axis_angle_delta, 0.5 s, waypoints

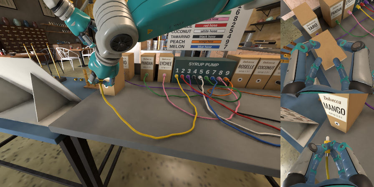R 530 72 126, 66 36 -66, -35 -63 -69, 6, tips 0 -3 121, 6 0 121, 0 17 122, -16 0 122. L 663 80 239, 52 -55 -66, -34 -84 42, 51, tips 0 37 124, 29 0 124, 0 -27 124, -29 0 124. Base. Head -9 28. Camera 167 -14 245, 88 -14 -46, -15 -99 0

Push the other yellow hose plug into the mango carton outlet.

right position: 0.9 2.5 -1.4; rotation: 0.37 -0.10 -0.92 21.0; gripper: 0.0; thumb: 0.0 1.7 -1.3; index: -2.7 0.0 -2.3; middle: 0.1 -2.9 -1.9; ring: 2.8 0.1 -1.9
left position: 2.6 -1.8 -2.7; rotation: -0.97 0.22 0.12 9.4; gripper: 1.1; thumb: 0.0 -1.9 -0.3; index: -1.9 0.0 -0.6; middle: 0.0 1.6 -0.5; ring: 1.9 0.0 -0.6
base: 0.0 0.0 0.0
head: 0.1 0.0
